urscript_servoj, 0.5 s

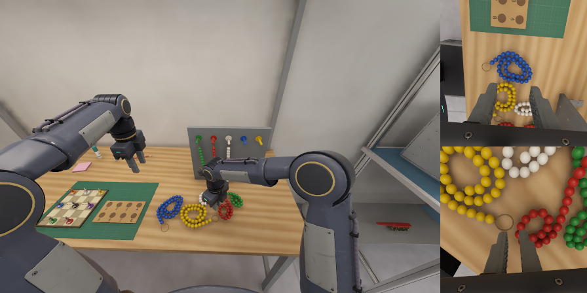R joints -29 44 11 92 -27 61 1, 425 44 83, 0 -1 -100, 81 -59 0, 14. L joints -17 12 -23 75 -15 91 85, 441 331 295, 1 0 -100, 100 2 1, 40. Torso joints 462. Base. Camera 60 7 671, 81 5 -59, 6 -100 0
servoj([-0.5130, 0.7698, 0.1860, 1.5989, -0.4725, 1.0635, 0.0120]) # right
rq_move(223) # right
servoj([-0.2899, 0.2070, -0.3945, 1.3166, -0.2684, 1.5904, 1.4849]) # left
rq_move(161) # left
set_torso([0.462])
set_base([0.000, 0.000, 0.0000])

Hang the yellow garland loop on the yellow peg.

servoj([-0.5162, 0.8189, 0.1802, 1.5947, -0.4917, 1.0171, 0.0060]) # right
set_base([0.000, 0.000, -0.0001])
